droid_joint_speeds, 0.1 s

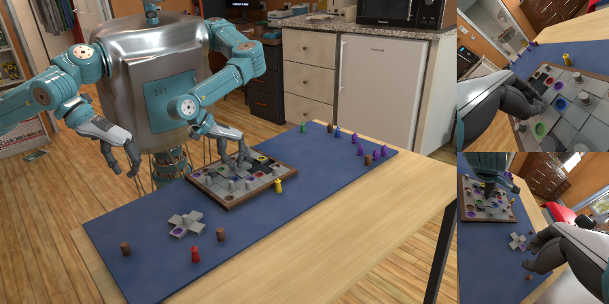R joints 66 70 -39 111 86 -72 -2, 511 -311 948, -1 0 -100, 79 61 0, 21, tips 15 29 124, 24 64 125, 6 65 125. L joints 96 -9 -101 74 68 -115 158, 499 -2 829, 9 4 -100, -27 -96 -6, 4, tips 15 -35 124, 25 -55 126, 6 -53 125. Torso joints 214. Base. Camera 1234 -482 1341, -74 47 -48, 58 81 -11

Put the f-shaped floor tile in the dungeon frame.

[0.00, 0.00, 0.00, 0.00, 0.00, 0.00, 0.00, 0.78, 0.000, 0.000, 0.000, 0.000, 0.000, 0.000, 0.000, 0.000, 0.000, -0.03, -0.03, -0.02, -0.05, -0.03, 0.03, -0.01, 1.00, 0.000, 0.000, 0.000, 0.000, 0.000, 0.000, 0.000, 0.000, 0.000, 0.000, 0.000, 0.000, 0.00]
